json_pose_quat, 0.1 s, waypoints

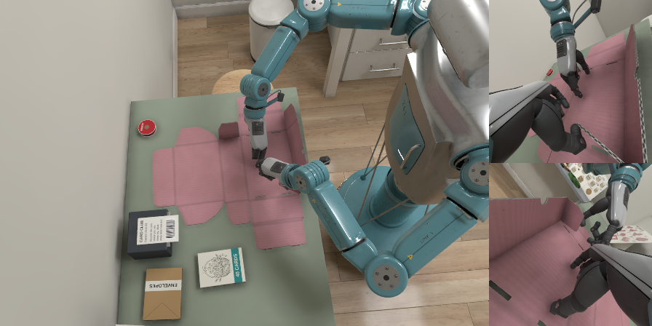R 567 -41 16, 15 1 -99, -4 100 0, 52, tips 15 1 124, 15 92 125, 6 44 73. L 526 75 53, 5 -4 -100, -76 64 -6, 24, tips 17 -20 106, 17 -74 108, 6 -44 74. Base. Camera 603 563 1143, 0 -45 -89, -100 8 -4
{"right": {"position": [0.567, -0.041, 0.016], "rotation": [0.073, -0.019, 0.997, 0.003], "gripper": 0.052, "thumb": [0.015, 0.001, 0.124], "index": [0.015, 0.092, 0.125], "middle": [0.006, 0.044, 0.073]}, "left": {"position": [0.526, 0.075, 0.053], "rotation": [0.012, -0.422, 0.906, -0.028], "gripper": 0.024, "thumb": [0.017, -0.020, 0.106], "index": [0.017, -0.074, 0.108], "middle": [0.006, -0.044, 0.074]}, "base": [0.000, 0.000, 0.000]}

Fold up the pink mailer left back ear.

{"right": {"position": [0.567, -0.044, 0.001], "rotation": [0.069, -0.019, 0.997, -0.001], "gripper": 0.049, "thumb": [0.015, 0.004, 0.125], "index": [0.015, 0.090, 0.125]}, "left": {"position": [0.555, 0.096, 0.054], "rotation": [0.054, -0.381, 0.923, -0.004], "gripper": 0.025, "index": [0.016, -0.075, 0.108], "middle": [0.006, -0.044, 0.075]}}
